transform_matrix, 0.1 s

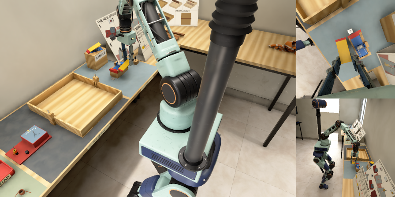R 483 -348 110, -1 0 -100, 97 -23 -1, 38. Base. Camera -118 492 732, 36 -65 -67, -87 -48 0
matrix: 0.230 0.973 -0.009 0.483 0.973 -0.230 -0.001 -0.348 -0.003 -0.009 -1.000 0.110; gripper: 0.038
base: 0.000 0.000 0.000

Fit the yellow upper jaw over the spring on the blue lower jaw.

matrix: 0.040 0.999 -0.003 0.501 0.999 -0.040 0.003 -0.365 0.003 -0.003 -1.000 0.118; gripper: 0.033
